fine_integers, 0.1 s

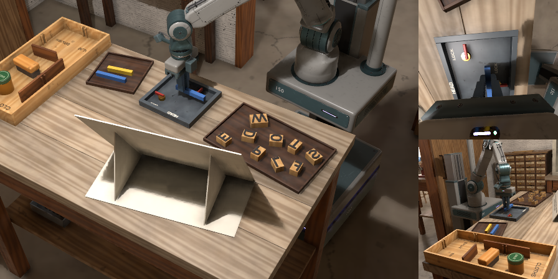R 495 -218 48, 0 0 -100, -100 -9 0, 12. Camera 1511 743 1224, -54 -45 -71, -63 77 -2
49512,-21805,4836,-23216,21124,44,1180

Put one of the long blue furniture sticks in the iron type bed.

49360,-21679,4328,-23168,21183,49,0
